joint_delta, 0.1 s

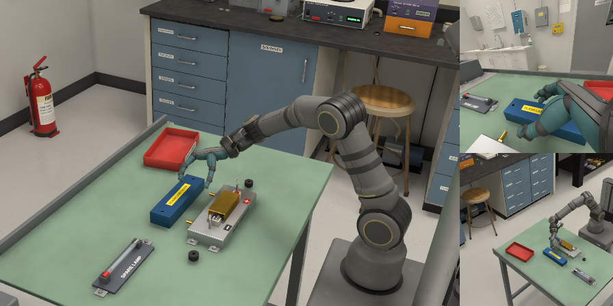R joints 7 26 -20 101 82 62 -54, 546 -10 93, 1 77 -64, 100 -1 0, 61, tips 13 3 105, 18 77 106, 3 77 105. Torso joints 467. Base. Camera 43 1015 842, 32 -80 -50, -92 -40 5

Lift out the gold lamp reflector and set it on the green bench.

R507408488629483503451502t500498500i500501500m500499500 B500500500
